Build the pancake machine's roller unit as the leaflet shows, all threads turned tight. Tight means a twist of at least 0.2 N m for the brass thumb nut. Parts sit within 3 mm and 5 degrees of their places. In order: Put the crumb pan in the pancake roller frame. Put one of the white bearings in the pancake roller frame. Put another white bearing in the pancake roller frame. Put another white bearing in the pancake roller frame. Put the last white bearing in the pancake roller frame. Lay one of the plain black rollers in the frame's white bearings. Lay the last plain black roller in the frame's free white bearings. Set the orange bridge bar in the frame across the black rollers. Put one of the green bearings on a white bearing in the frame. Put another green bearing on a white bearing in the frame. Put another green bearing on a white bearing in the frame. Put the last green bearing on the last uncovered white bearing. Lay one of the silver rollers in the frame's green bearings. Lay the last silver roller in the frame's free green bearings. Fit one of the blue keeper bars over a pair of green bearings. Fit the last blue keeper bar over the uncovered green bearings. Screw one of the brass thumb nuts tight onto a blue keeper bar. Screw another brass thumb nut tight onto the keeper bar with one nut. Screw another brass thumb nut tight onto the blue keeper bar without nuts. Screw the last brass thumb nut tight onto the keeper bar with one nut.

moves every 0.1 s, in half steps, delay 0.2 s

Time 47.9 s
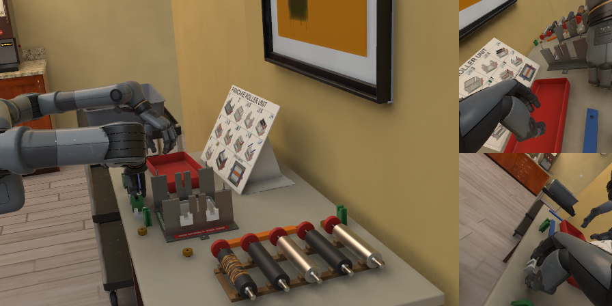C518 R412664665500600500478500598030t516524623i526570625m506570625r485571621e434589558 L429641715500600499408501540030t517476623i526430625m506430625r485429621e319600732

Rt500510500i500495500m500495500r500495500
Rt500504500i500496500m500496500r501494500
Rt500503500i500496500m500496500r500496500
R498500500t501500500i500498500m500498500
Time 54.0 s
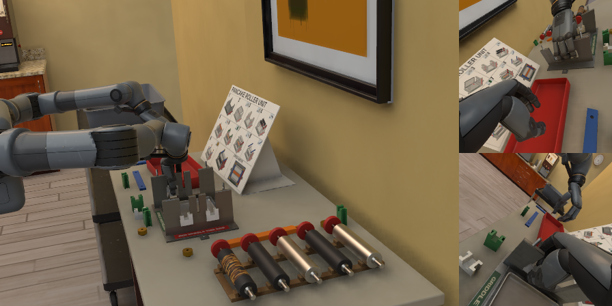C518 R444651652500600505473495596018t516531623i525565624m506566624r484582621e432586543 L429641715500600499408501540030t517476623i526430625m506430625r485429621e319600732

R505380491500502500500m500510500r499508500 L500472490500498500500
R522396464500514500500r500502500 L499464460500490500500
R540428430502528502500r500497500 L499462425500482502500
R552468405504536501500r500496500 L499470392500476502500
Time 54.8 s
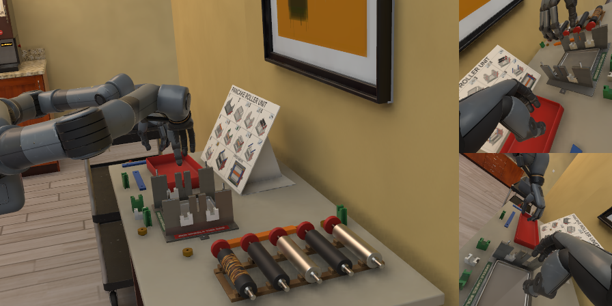C518 R457622630501600508504492600050t517514623i527580624m506580625r484589621e422572523 L429631689500600499402500520030t517476623i526430625m506430625r485429621e323599732

R561526396504542499500r500495500 L499488370500468500500
R560524394504542497500r500495500 L499490368498468500500
R560524394504542497500r500496500 L499490368498468500500
R559524396504542497500 L499490370500468500500e626498421
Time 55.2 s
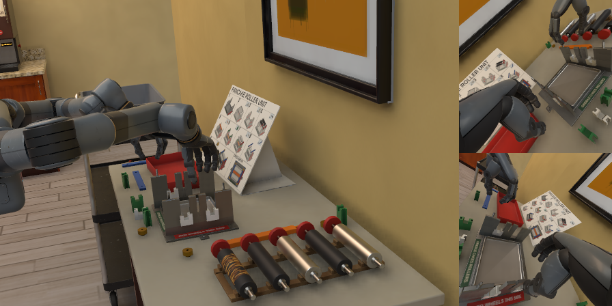C518 R471628607505599511535488593050t517514623i527580624m506580625r484583621e410572508 L429629661500600499400500495030t517476623i526430625m506430625r485429621e342605727

R559524396504542497500 L500498374500470500500e618492408
R560522394502542498500 L500530386500474500500e593484415
R560524394501542496500 L498564407500478500500e567466431
R559522396503542495500 L499586447500486500500e532484464
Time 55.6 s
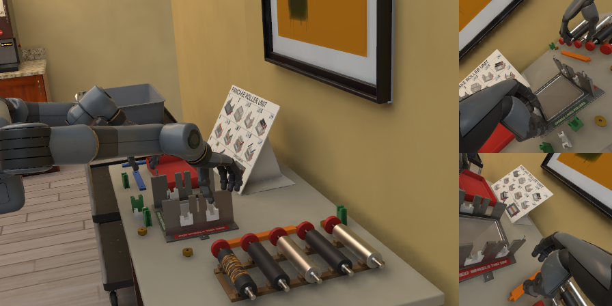C518 R484633583510599511563485576050t517514623i527580624m506580625r484580621e401571500 L429628632500600499404500472030t517476623i526430625m506430625r485429621e369606710

R559522398503542495500 L499592482498494500500e504518489
R560524400501542496500 L498572498
R558526402501540496500 L498546502
R548536414501534496500 L500520502
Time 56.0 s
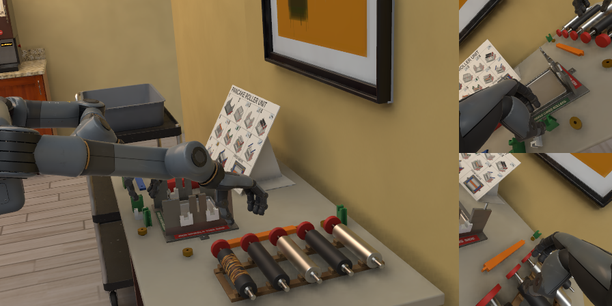C518 R498638560516598510584482552050t517514623i527580624m506580625r484580621e396572497 L429646622500600499407500463030t517476623i526430625m506430625r485429621e378604700

R537544433499528496500 L500506500
R522542464500516498500
R508532486500506498500 L500500500
R502516498
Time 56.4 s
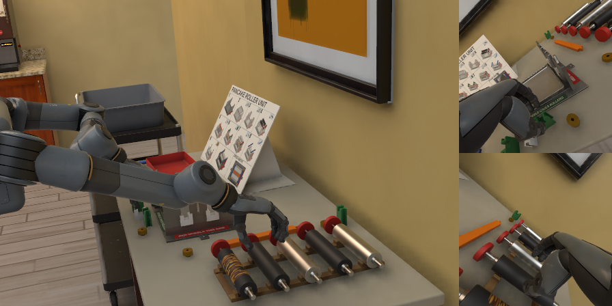C518 R508646543520598506593480530050t517514623i527580624m506580625r484580621e397575497 L429651622500600499407500463030t517476623i526430625m506430625r485429621e377607701

R500504500
hold
hold
hold
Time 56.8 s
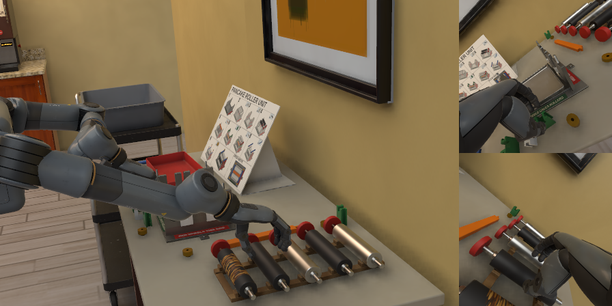C518 R508650542520598505593479529050t517514623i527580624m506580625r484580621e399577497 L429651622500600499407499463030t517476623i526430625m506430625r485429621e377607700

L500508502
L501518504502500500500
L501532504
R500500502 L499538504
L498534502
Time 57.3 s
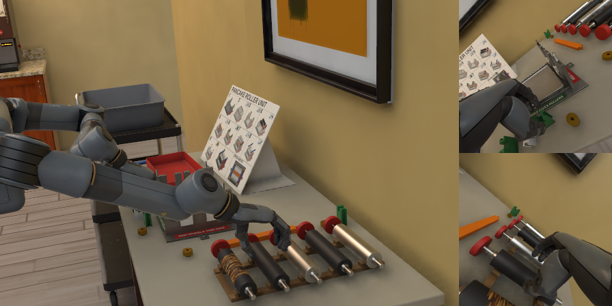C518 R508650542520598505593479530050t517514623i527580624m506580625r484580621e399577497 L429653622500600499407500463030t517476623i526430625m506430625r485429621e377607701

L500522502
L500510500
hold
hold
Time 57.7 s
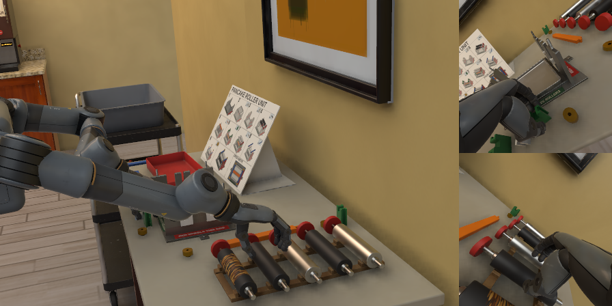C518 R508650542520598505593479529050t517514623i527580624m506580625r484580621e399577498 L429660623500600500407500463030t517476623i526430625m506430625r485429621e376610701

hold
Lt500496500i499506500m500506500r501506500
Lt500490500i499510500m500511500r501511500
Lt500497499i500502499m500501499r501506500
Lt501489497i500506498m500503498r500505500
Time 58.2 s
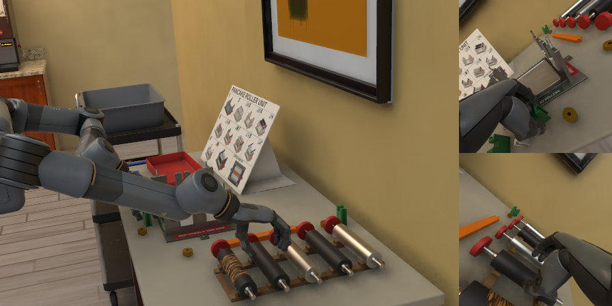C518 R508650542520598505593479529050t517514623i527580624m506580625r484580621e399577498 L429660623500600500407500463025t517474623i525433625m506433625r486433621e376611701

Lt500499500i500503500m500503500
Li500502501m500503501
Lt500499500i500500499m500499500
Lt501487496i500504498m500500499
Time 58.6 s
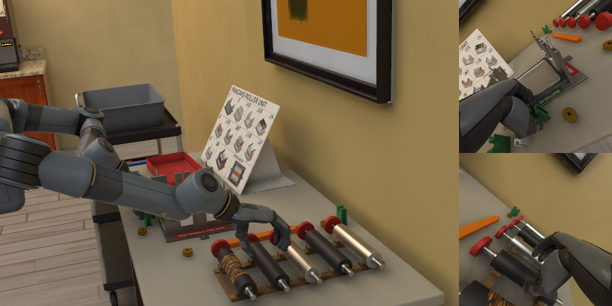C518 R508650542520598505593479530050t517514623i527580624m506580625r484580621e399577498 L429660623500600500407500463015t517469623i525438625m506438624r486440621e376611701

Lt502478492i499509496m500503498
Li499511496m500506497
L502498498t503481493i499513496m500509497r500502500
L505496491
